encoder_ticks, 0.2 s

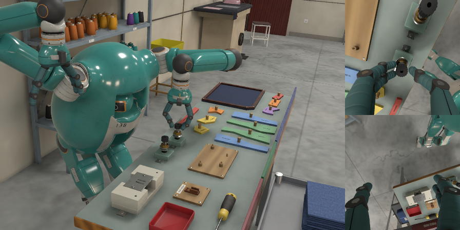R joints 79 139 -26 112 -44 105 109, 285 -419 1127, 0 0 -100, 0 100 0, 126, tips 0 -75 146, 12 74 147, -12 74 147. L joints 119 48 -68 120 -78 93 -46, 377 27 930, 0 -1 -100, -82 -58 0, 25, tips 0 22 146, 12 -21 147, -12 -20 147. Torso joints 380. Base. Camera 1158 -962 1495, -58 71 -39, 76 65 6
2944,3626,1752,3321,1546,3248,3287,126,0,-75,146,12,74,147,-12,74,147,3400,2598,1278,3410,1163,3111,1524,25,0,22,146,12,-21,147,-12,-20,147,380,0,0,2048

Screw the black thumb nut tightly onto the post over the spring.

2944,3626,1752,3321,1547,3248,3287,126,0,-75,146,12,74,147,-12,74,147,3416,2600,1261,3405,1173,3100,1843,25,0,21,146,12,-20,147,-12,-20,147,380,0,0,2048
